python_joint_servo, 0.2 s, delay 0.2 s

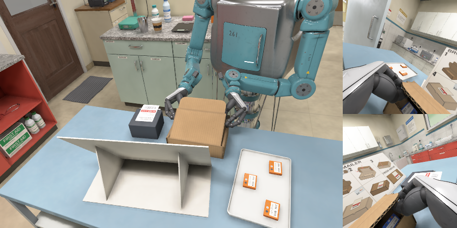R joints 10 15 -37 105 -29 -41 121, 514 -55 85, 58 70 -42, 77 -64 0, 5, tips 15 34 125, 20 56 127, 4 53 124. L joints 11 9 -56 106 -62 -100 156, 431 132 85, 91 -2 -42, -2 -100 0, 4, tips 15 -31 125, 20 -51 126, 4 -49 124. Torso joints 382. Base. Camera 1012 478 676, -52 -59 -62, -69 72 -11
right.servo_j([0.170, 0.261, -0.646, 1.840, -0.499, -0.720, 2.112])
right.gripper.move(0.005)
right.move_thumb(0.015, 0.034, 0.125)
right.move_index(0.020, 0.056, 0.127)
right.move_middle(0.004, 0.053, 0.124)
left.servo_j([0.184, 0.159, -0.982, 1.852, -1.075, -1.751, 2.717])
left.gripper.move(0.004)
left.move_thumb(0.015, -0.031, 0.125)
left.move_index(0.020, -0.051, 0.126)
left.move_middle(0.004, -0.049, 0.124)
torso.move(0.382)
base.move(0.000, 0.000, 0.000)

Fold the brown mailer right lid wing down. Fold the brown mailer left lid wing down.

right.servo_j([0.158, 0.398, -0.634, 1.939, -0.388, -0.734, 2.063])
right.gripper.move(0.030)
right.move_thumb(0.015, 0.026, 0.125)
right.move_index(0.021, 0.070, 0.125)
right.move_middle(0.004, 0.070, 0.125)
left.servo_j([0.096, 0.272, -0.984, 2.026, -1.079, -1.714, 2.623])
left.gripper.move(0.041)
left.move_thumb(0.015, -0.015, 0.125)
left.move_index(0.021, -0.074, 0.125)
left.move_middle(0.004, -0.077, 0.125)
